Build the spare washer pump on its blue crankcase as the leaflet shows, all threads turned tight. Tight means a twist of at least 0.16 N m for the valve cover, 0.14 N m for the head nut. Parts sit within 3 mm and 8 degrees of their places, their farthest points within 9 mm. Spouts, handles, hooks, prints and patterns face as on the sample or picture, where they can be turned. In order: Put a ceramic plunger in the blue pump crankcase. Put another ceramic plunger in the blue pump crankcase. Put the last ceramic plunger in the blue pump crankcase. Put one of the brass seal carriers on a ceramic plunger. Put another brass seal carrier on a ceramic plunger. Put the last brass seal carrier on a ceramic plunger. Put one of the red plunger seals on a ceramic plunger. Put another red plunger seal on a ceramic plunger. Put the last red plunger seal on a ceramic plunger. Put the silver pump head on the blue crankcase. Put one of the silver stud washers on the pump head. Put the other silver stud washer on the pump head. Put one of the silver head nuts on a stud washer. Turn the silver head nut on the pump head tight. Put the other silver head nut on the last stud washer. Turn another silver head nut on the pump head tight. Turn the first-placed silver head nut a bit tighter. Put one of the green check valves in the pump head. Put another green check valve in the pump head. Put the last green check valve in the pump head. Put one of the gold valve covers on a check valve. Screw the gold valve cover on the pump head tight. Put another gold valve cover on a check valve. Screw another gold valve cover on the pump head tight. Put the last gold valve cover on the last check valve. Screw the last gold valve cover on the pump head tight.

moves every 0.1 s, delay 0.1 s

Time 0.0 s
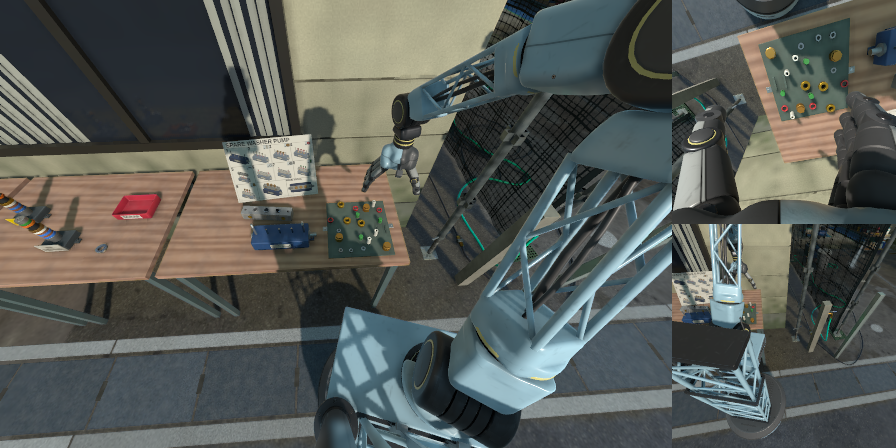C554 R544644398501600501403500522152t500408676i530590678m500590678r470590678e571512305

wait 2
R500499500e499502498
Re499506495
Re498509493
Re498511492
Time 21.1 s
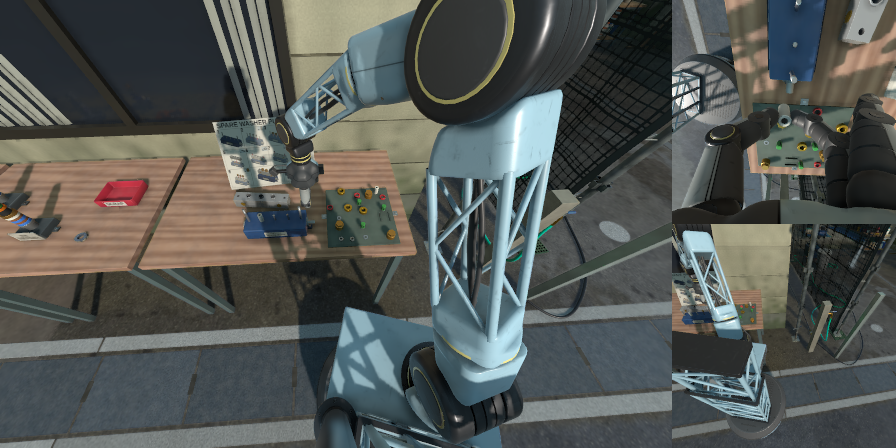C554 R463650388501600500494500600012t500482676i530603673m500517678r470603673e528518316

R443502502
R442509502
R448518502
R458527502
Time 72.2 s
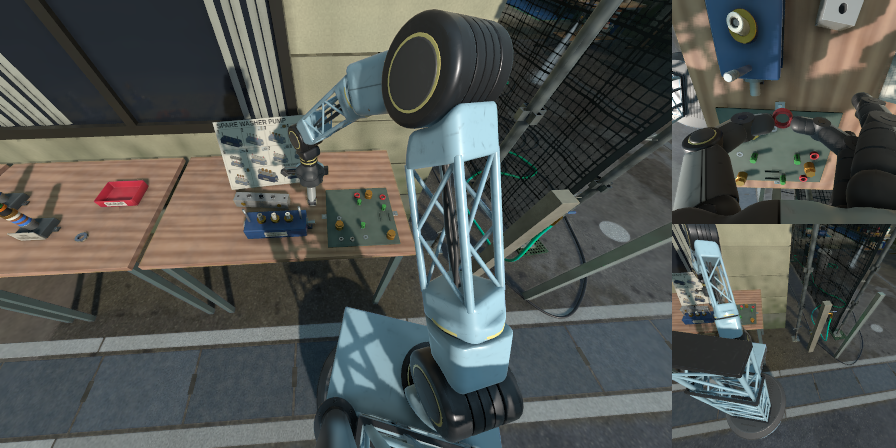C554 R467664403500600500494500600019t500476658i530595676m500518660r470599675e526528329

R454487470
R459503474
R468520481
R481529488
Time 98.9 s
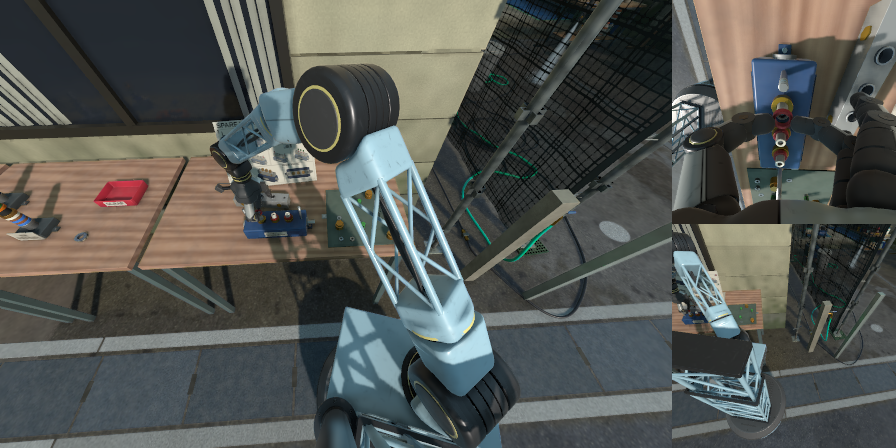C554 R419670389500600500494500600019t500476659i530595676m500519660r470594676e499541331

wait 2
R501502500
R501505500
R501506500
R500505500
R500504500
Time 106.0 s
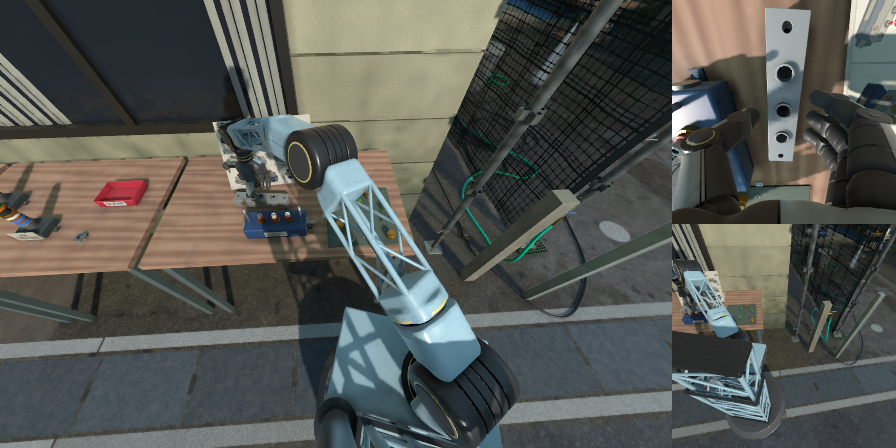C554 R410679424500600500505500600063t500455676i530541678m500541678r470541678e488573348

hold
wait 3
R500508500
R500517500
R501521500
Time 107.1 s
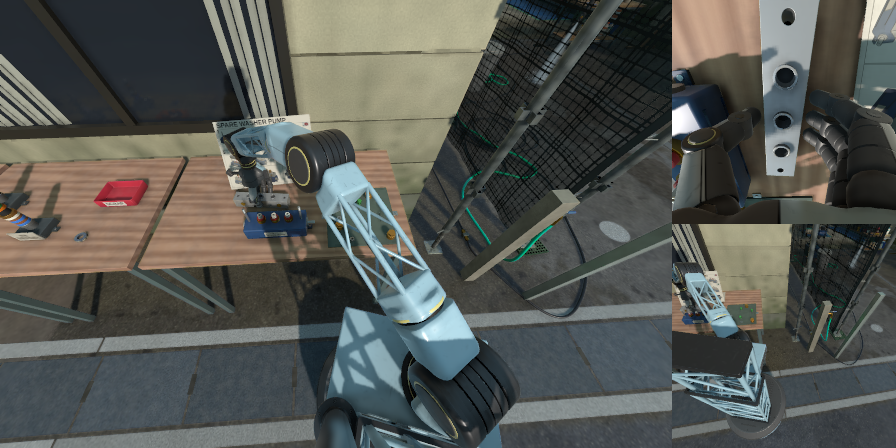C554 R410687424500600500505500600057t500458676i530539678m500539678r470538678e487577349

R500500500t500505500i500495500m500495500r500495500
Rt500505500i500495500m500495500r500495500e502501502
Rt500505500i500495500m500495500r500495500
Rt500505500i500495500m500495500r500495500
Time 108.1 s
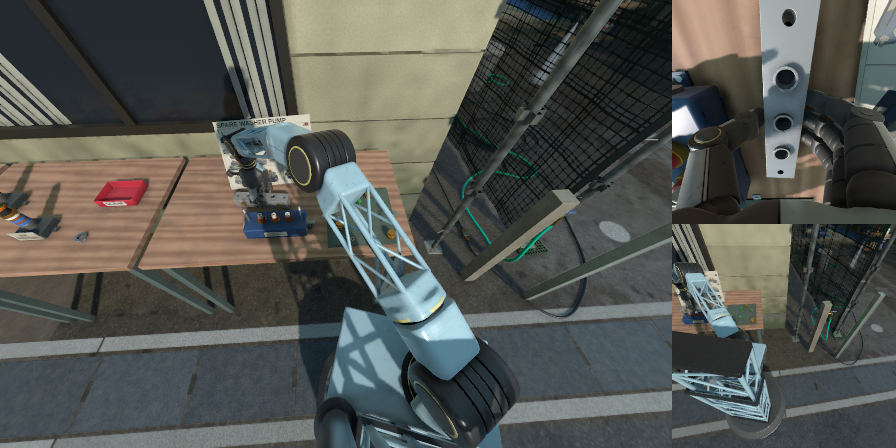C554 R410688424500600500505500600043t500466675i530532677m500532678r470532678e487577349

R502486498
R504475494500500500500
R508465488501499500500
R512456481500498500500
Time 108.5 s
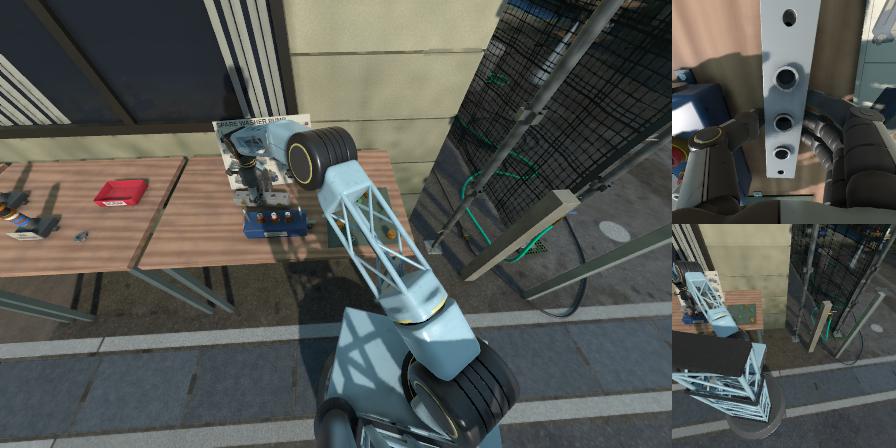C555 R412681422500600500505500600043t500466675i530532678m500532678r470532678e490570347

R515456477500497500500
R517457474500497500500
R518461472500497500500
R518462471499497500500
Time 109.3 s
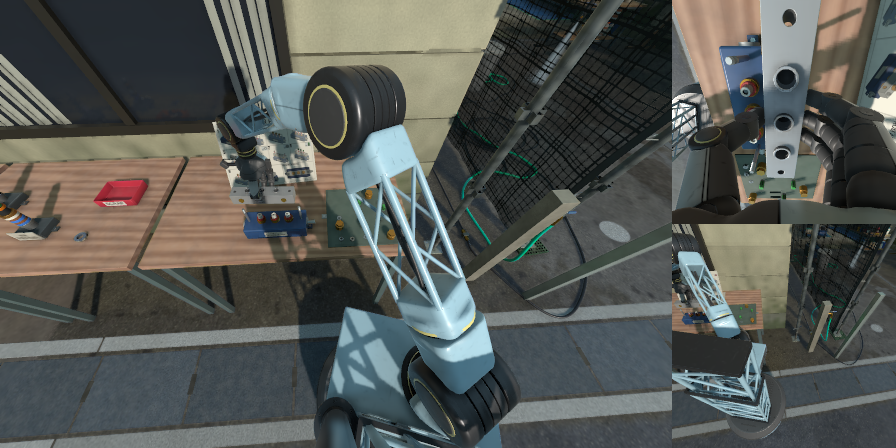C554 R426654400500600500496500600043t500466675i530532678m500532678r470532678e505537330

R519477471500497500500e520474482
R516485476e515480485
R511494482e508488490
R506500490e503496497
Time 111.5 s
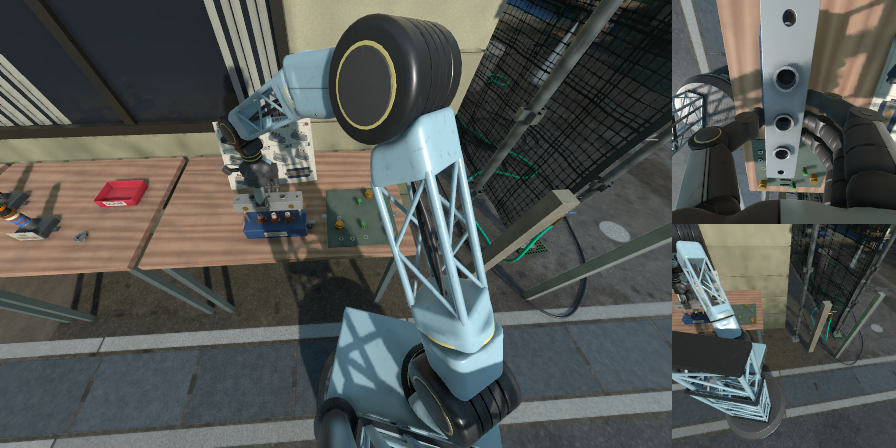C554 R433651389500600500494500600043t500466675i530532678m500532678r470532678e512529324

R501500499
R501501499
R500501499
R500502499
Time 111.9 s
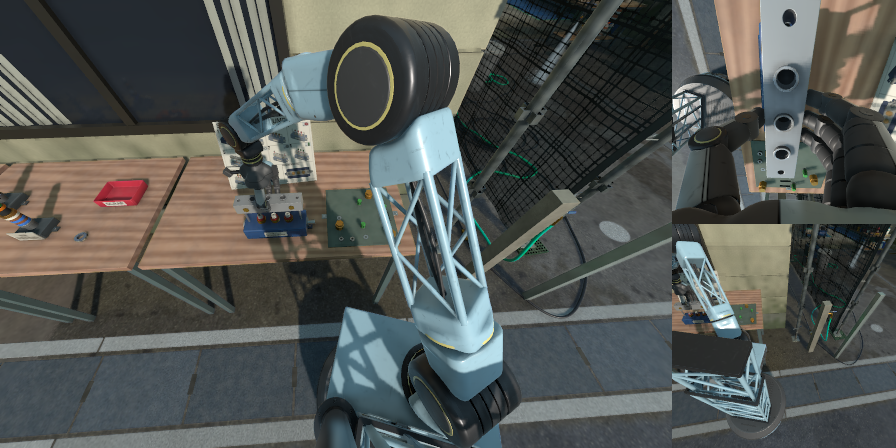C554 R433653389500600501494499600043t500466675i530532678m500532678r470532678e511529324

R501504499
R501508499501500500500
R501512499
R500512500
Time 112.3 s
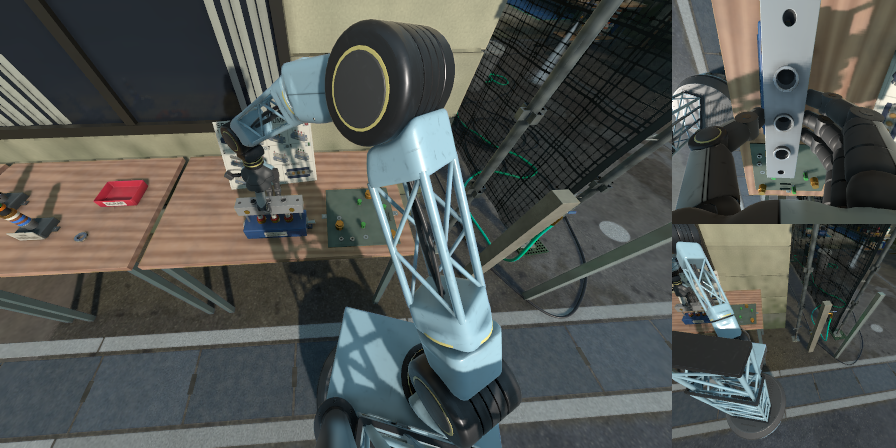C554 R433658389500600502494498600043t500466675i530532678m500532678r470532678e510530325

R501511500
R501507500
R501505500
R500504499
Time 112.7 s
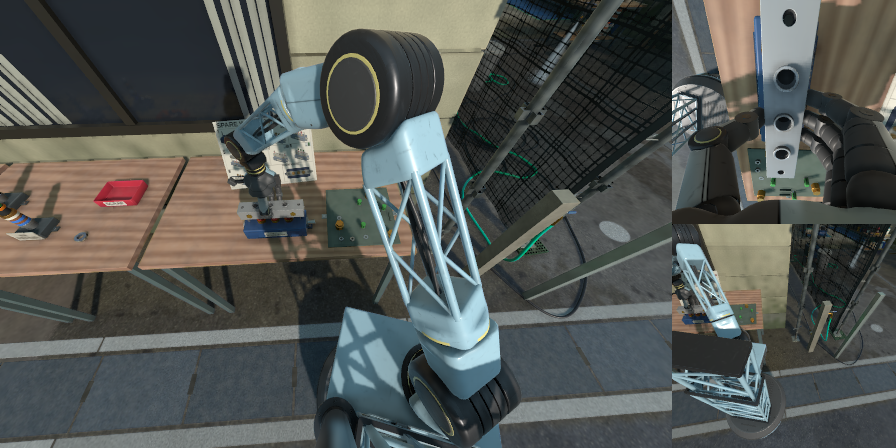C554 R433663389500600502494498600043t500466675i530532678m500532678r470532678e509532327

R501505499
R501504500
R501503500i500475492r500474492
R500502499
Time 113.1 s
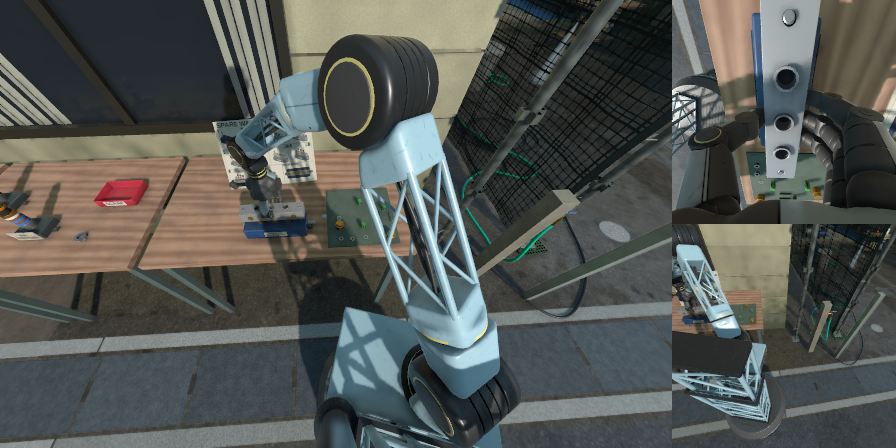C554 R433666389500600502494498600043t500466675i530532678m500532678r470532678e508534328

R500503499
R501504500
R501506500
R501506500
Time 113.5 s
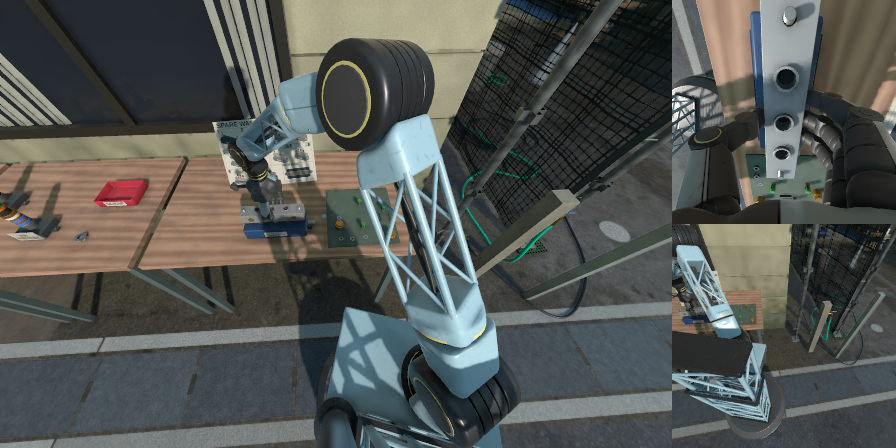C554 R433669389500600502494498600043t500466675i530532678m500532678r470532678e507535329

R500503500
R500505500
hold
hold
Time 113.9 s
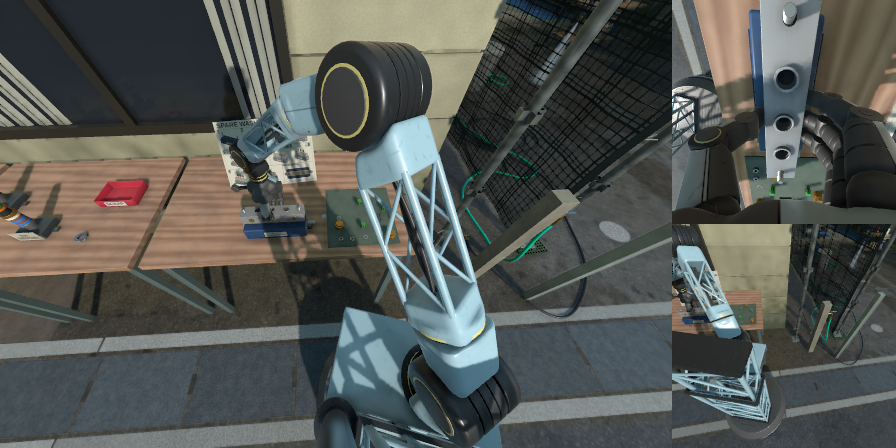C554 R432669389500600502494498600043t500466675i530532678m500532678r470532678e507535329

R501502499
R501503499t500533488i500481495m500481495r500480495
R500501500t500512498i500493499m500493499r500493499
R500499500t500499500i500500501m500500501r500500501
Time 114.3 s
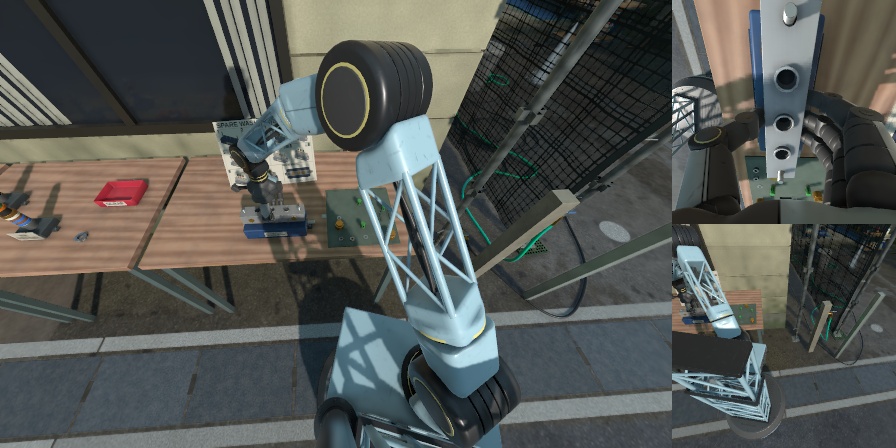C554 R433669389500600502494498600043t500466675i530532678m500533678r470533678e507535329

R500499500i500501500m500501500r500501500
R501498499t500500499
R501495499t500500499i500501499m500501499r500501499
R500490500t500498499i500503499m500502499r500502499
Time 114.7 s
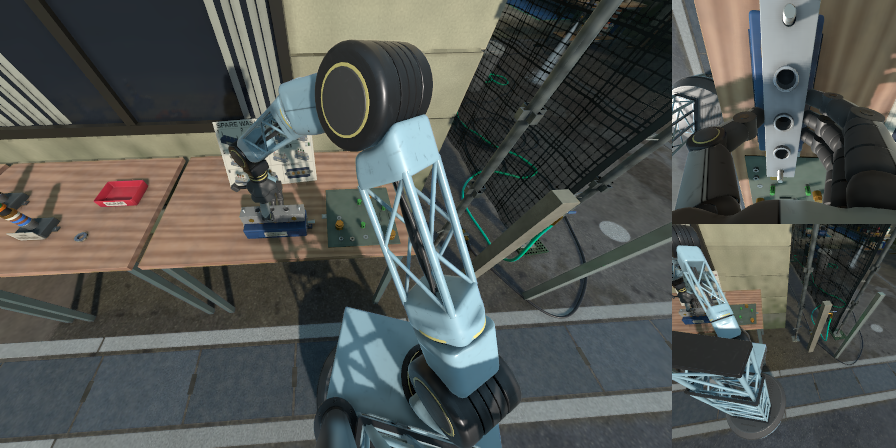C554 R433668389500600502494498600048t500463675i530534678m500535678r470535679e507534328

R500487500t500493500i500507499m500507499r500508499
R500487500t500491501i500508500m500508500r500508500
R501492500t500493501
Rt500497501
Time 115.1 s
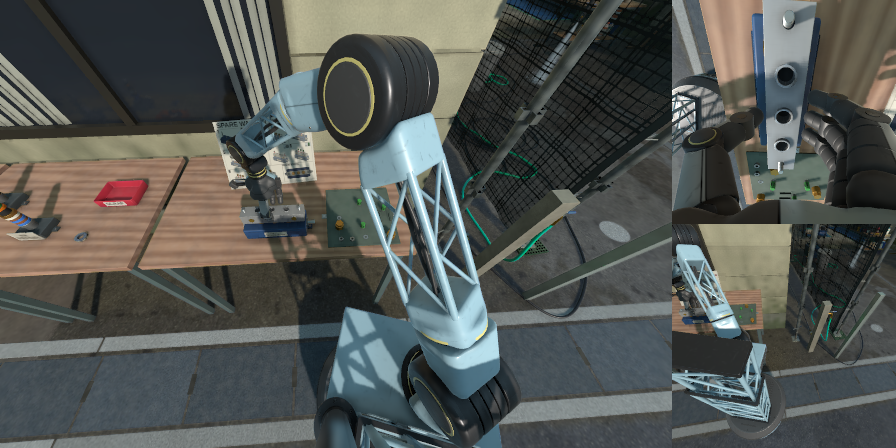C554 R432664389500600502494498600061t500457675i530541677m500541678r470542678e508532327

Rm500501500
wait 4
R500500500
hold
hold
R500500500t500498501i500504501m500502501r500504501
Rt500486504i500521503m500514503r500519502
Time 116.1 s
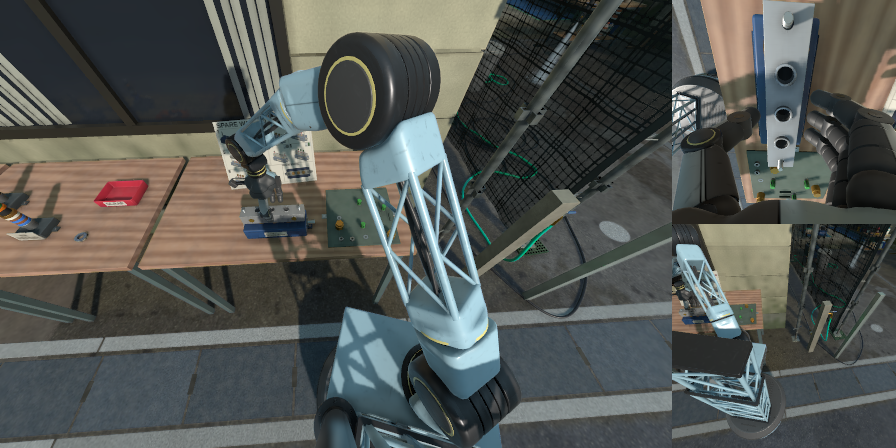C554 R433664389500600502494498600065t500455676i530544678m500543678r470544678e508533327

Rt500469504i500547499m500531503r500555495
Rt500459500i500565486m500540500r500571482
Rt500469498i500557478m500533497r500552482
Ri500528486r500527485
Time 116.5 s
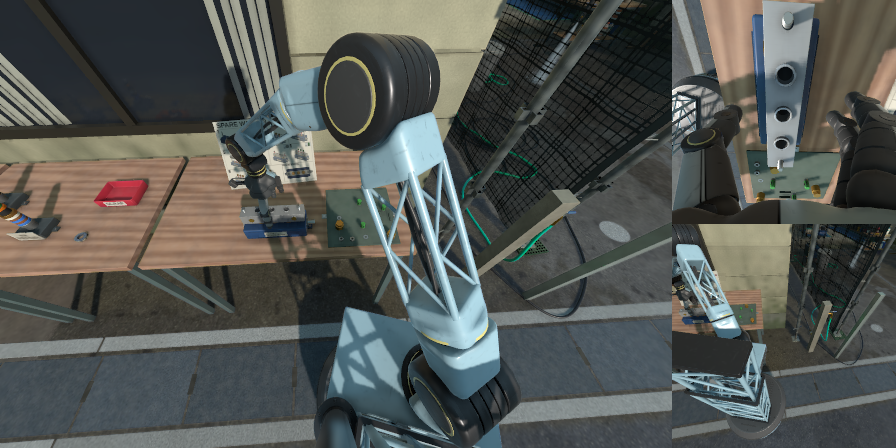C554 R433664389500600502494498600142t500417679i530608669m500583680r470612667e508533327

Rt500490497i500515489r500513490
Ri500508493
hold
Rt500501499m500497500
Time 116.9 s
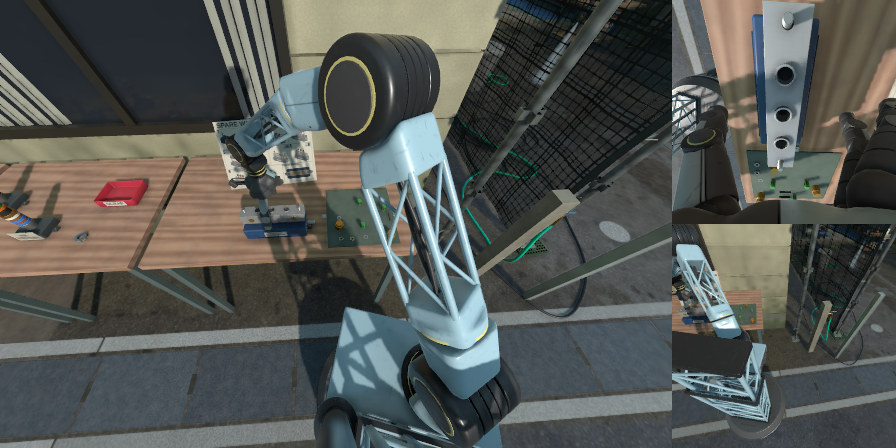C554 R433664389500600502494498600152t500408676i530624657m500590678r470624657e508533327

R501498500t500506500m500493500
R503495500t500509500m500491500
R506492501t500510499m500490499
R510492502500499500500t500509499m500490499
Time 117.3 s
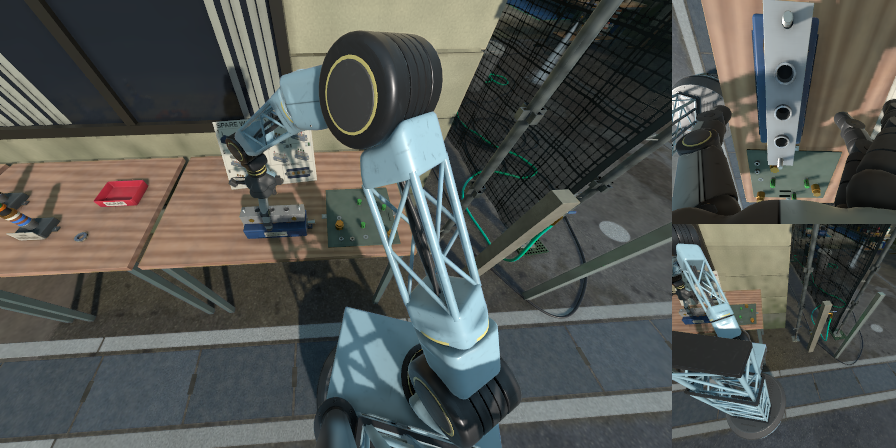C554 R434662389500600502494498600138t500418677i530624657m500579678r470624657e509532326

R515494503500498500500t500508499m500490499
R521496504500497500500t500507500m500490500
R525498505500494500500t500507500m500490500
R527501505499491500500t500507500m500489501
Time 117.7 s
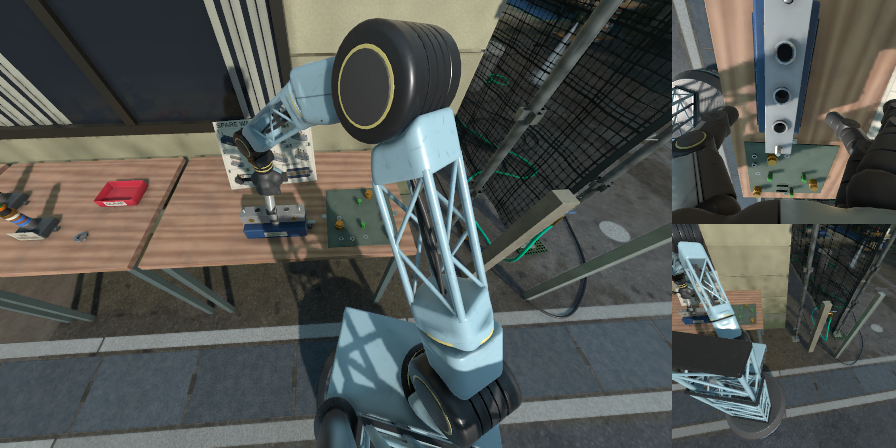C554 R441660391500600502489498599117t500427676i530624657m500566678r470624657e514529326

R528503506499489500500t500507499m500489500
R528504505499488500500t500508500m500488500
R528505505500488500500t500508500m500488500
R528506505500488500500t500509500m500488497
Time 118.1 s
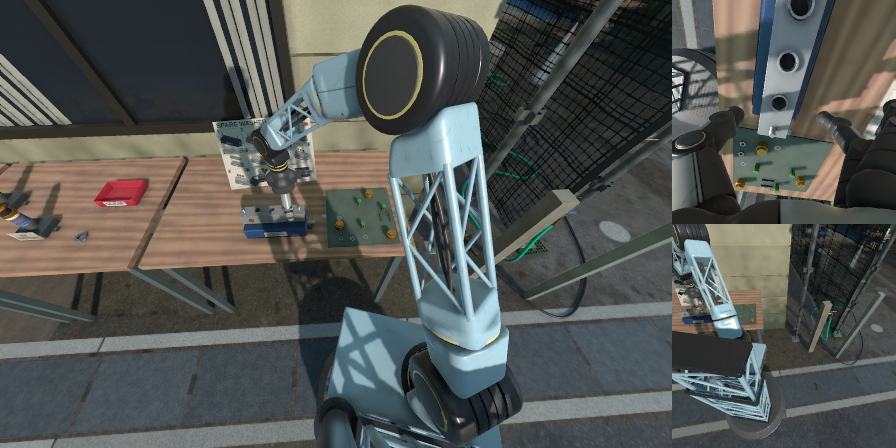C554 R454663393500600502471498596091t500436676i530624657m500551678r470624657e522528327

R528507505500487500500t500509500m500489492
R528508505499487500500t500509500m500489487
R528509505499487500500t500509500m500490486
R527509506500488500500t500509499m500490490
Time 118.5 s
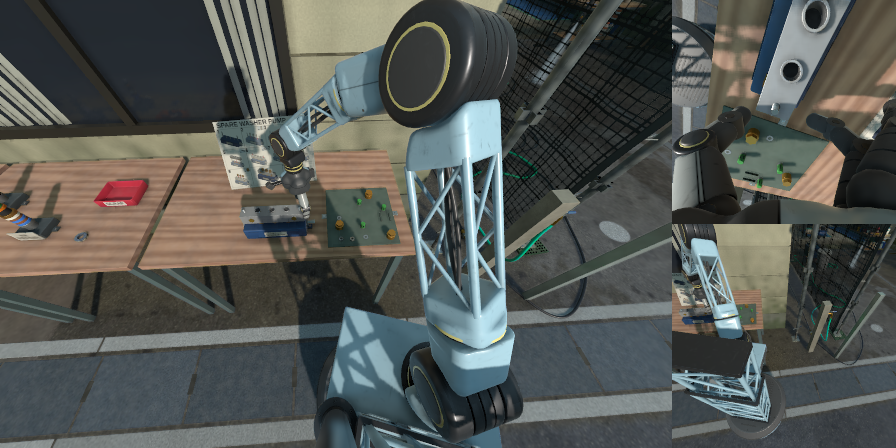C554 R463665395500600501456499590069t500445676i530624657m500537665r470624657e529527329

R527510505500488500500t500510495m500490495
R527510505500488500500t500511490m500490498
R527511505499487500500t500511486m500494500
R526512505500487500500t500510486m500495500
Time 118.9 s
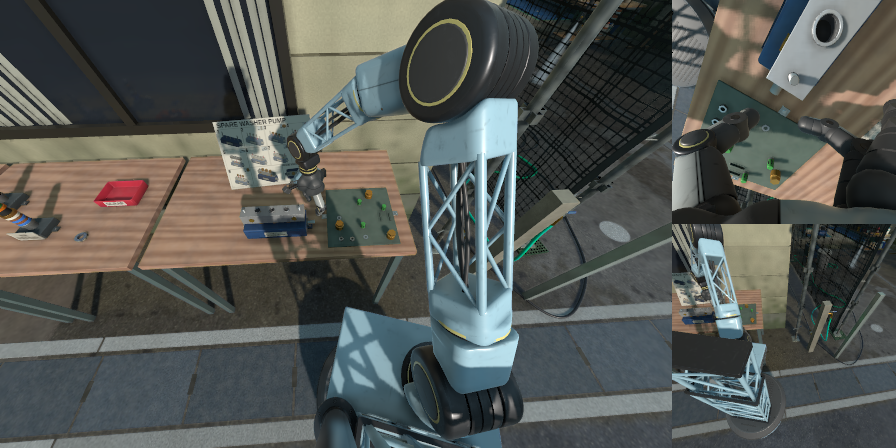C554 R474670397499600500440499580044t500459667i530624657m500526660r470624657e536528331

R525512505500487500500t500510491m500495500
R525513505500488500500t500508496
R525514505500488500500t500507499
R524516505500488500500t500505500
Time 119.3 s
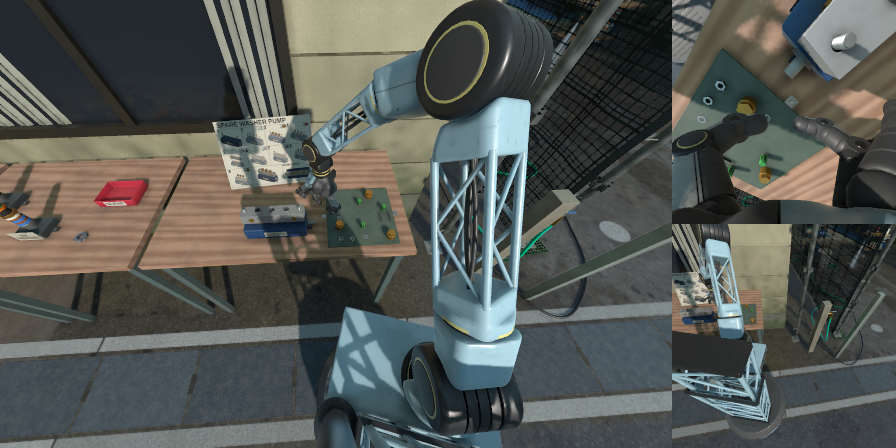C554 R484675400499600500427499568028t500469657i530624657m500521660r470624657e542529335

R523517504500487500500t500506501
R522518503500488500500t500505500
R521519504500490499500t500501500
R518519503500493499500t500503498i500499502m500494497r500499501
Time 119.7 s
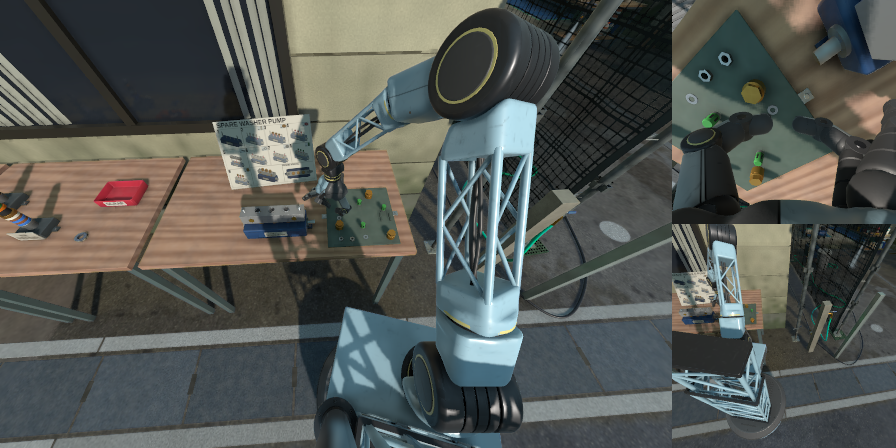C554 R494683402500600500416500554023t500474658i530624657m500521660r470624657e547533339

R513519503500496500500t500501500i500501500m500501500r500500499
R509516502500498500500t500502499i500500501m500498499e506509510
R506514501t500501501m500503502r500502498
R503511500m500502501r500503497
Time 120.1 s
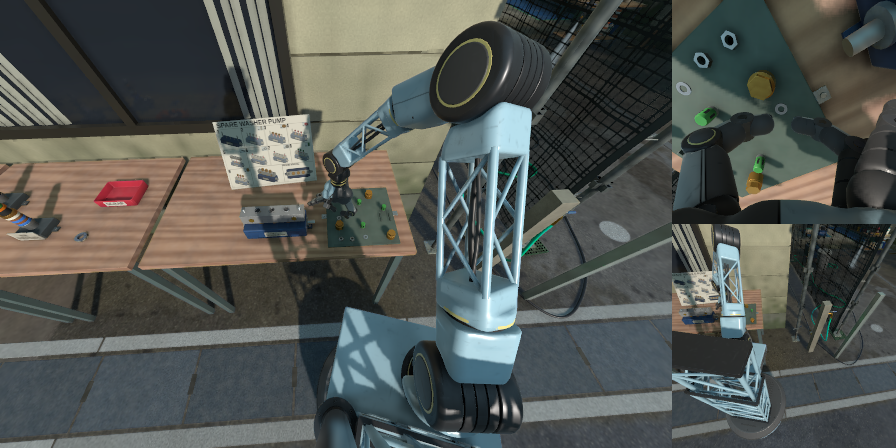C554 R497690402500600500414500552020t500476657i530624657m500519659r470621661e550537343

R501507500i500500499r500503497
R500503500r500505496
R500502500i500501499r500503497
hold
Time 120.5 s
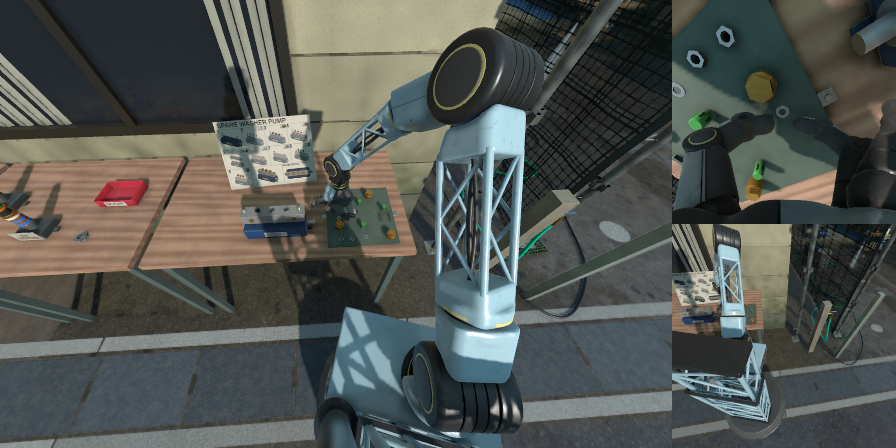C554 R498692402500600500414500552021t500476658i530624657m500521660r470622660e549538344

Rr500504496
hold
Rr500505496
Rr500505496
hold
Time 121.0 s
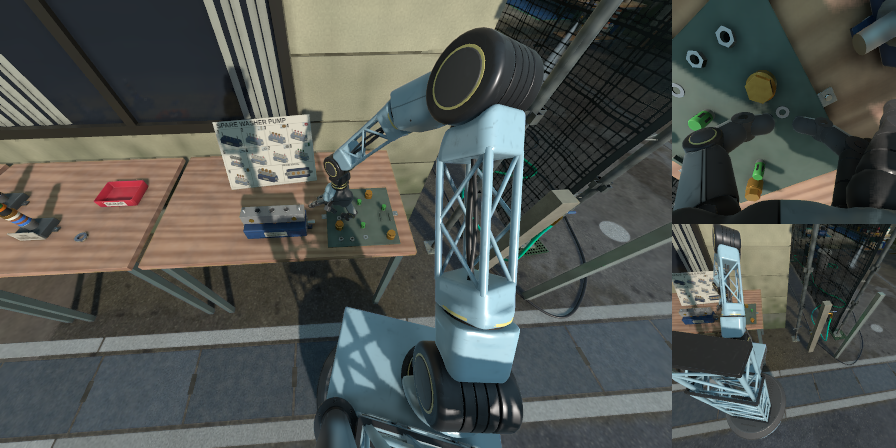C554 R498692402500600500414500552021t500476658i530625657m500521660r470623659e549538344

Rr500501499
Rr500501499
hold
R500501500
R500506500
R500511500
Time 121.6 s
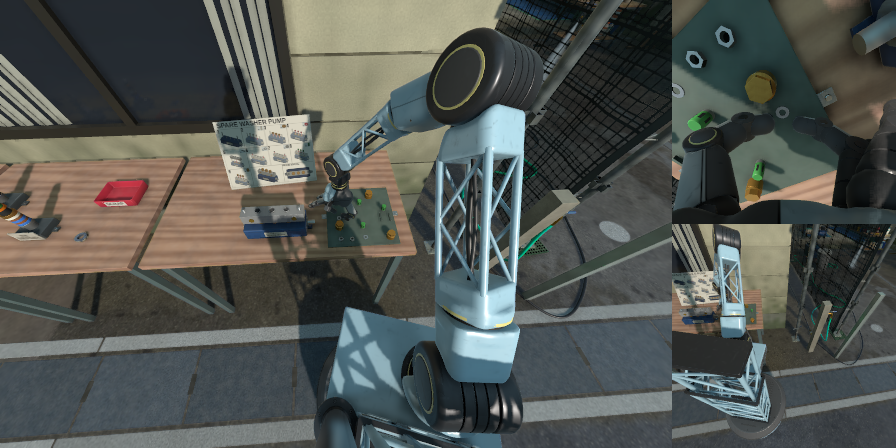C554 R498693402500600500414500552021t500476658i530625657m500521660r470623658e549538344

R500512500
R500510500
R501507500
R501505500
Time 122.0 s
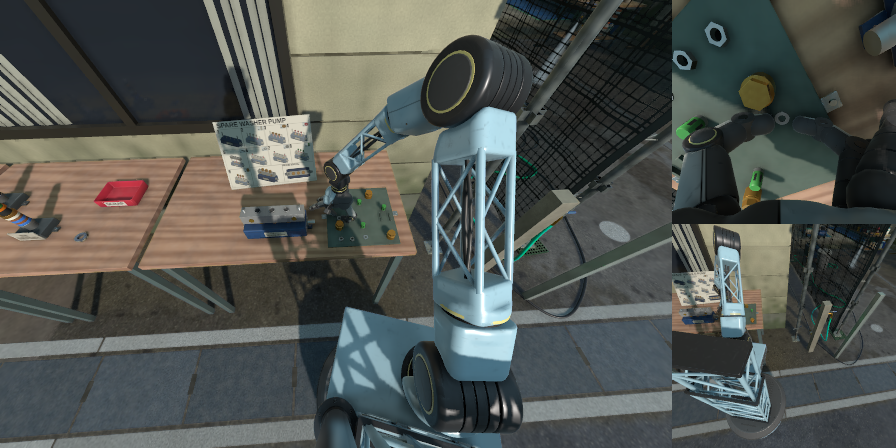C554 R498697402500600500414500552021t500476658i530625657m500521660r470623658e548540346

hold
hold
Rt500504500m500497500
Rt500505500m500495500
hold
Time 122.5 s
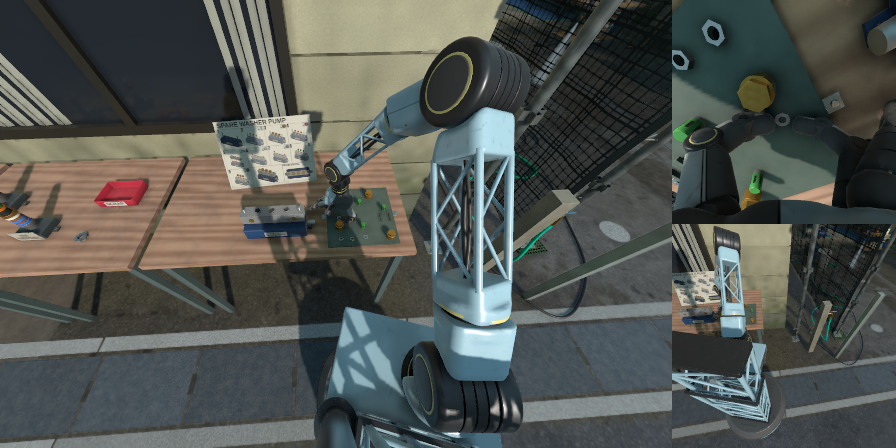C554 R498697402500600500414500552017t500479658i530625657m500519660r470623658e548541346

Rt500504500m500495500
R500501500t500503500m500496500
Rt500499500m500499500r500501499
Rt500501499i500495505m500496498r500498501
Rt500501498i500493506r500494505
